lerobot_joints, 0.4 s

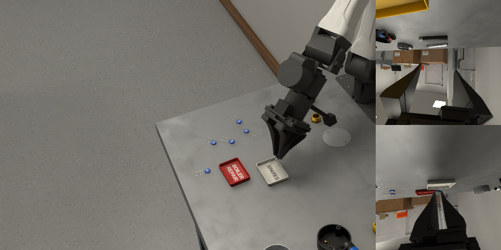R joints 25 -16 147 3 95 3, 350 -175 41, 68 23 -70, -34 94 -2, 13. L joints -18 -54 146 35 64 -28, 285 315 137, 82 -19 -55, 32 94 14, 75. Camera 685 635 960, -13 -73 -67, -94 30 -14
{"right_j1.pos": 25.3, "right_j2.pos": -16.0, "right_j3.pos": 147.1, "right_j4.pos": 3.1, "right_j5.pos": 94.5, "right_j6.pos": 2.9, "right_grip.pos": 17, "left_j1.pos": -18.3, "left_j2.pos": -53.7, "left_j3.pos": 145.9, "left_j4.pos": 35.2, "left_j5.pos": 63.9, "left_j6.pos": -28.3, "left_grip.pos": 100}

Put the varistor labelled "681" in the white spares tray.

{"right_j1.pos": 35.2, "right_j2.pos": -7.1, "right_j3.pos": 139.9, "right_j4.pos": 6.3, "right_j5.pos": 113.3, "right_j6.pos": 22.3, "right_grip.pos": 14, "left_j1.pos": -18.3, "left_j2.pos": -53.7, "left_j3.pos": 145.9, "left_j4.pos": 35.2, "left_j5.pos": 63.9, "left_j6.pos": -28.3, "left_grip.pos": 100}
